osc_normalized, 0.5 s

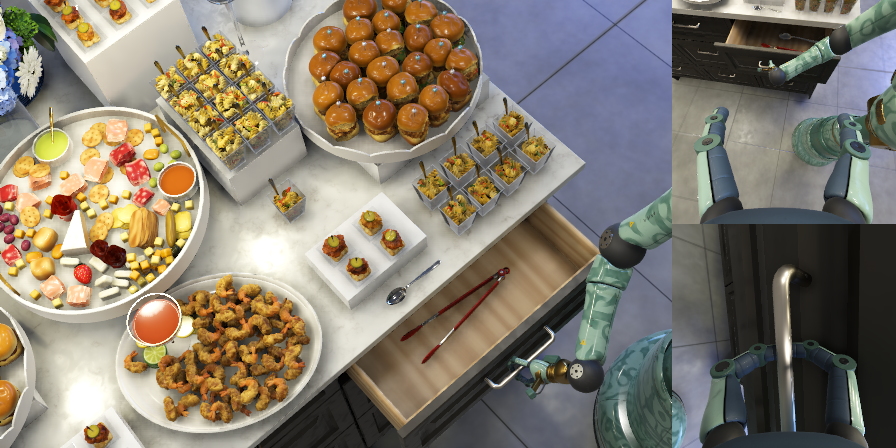R 430 -260 83, 43 -69 -59, 0 -65 76, 0, tips 0 -3 83, 0 4 84. L 286 92 475, 14 -74 -66, -99 -12 -7, 83, tips 0 50 96, 0 -49 97. Camera 889 126 1974, -19 -41 -89, -76 63 -13

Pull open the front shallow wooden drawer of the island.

[-0.003, 0.087, 0.005, 0.004, 0.002, -0.001, 0.69, 0.000, -0.135, 0.056, 0.000, 0.152, 0.081, -0.002, 0.000, 0.000, 0.000, 0.000, 0.000, -1.00, 0.000, 0.000, 0.000, 0.000, 0.000, 0.000]
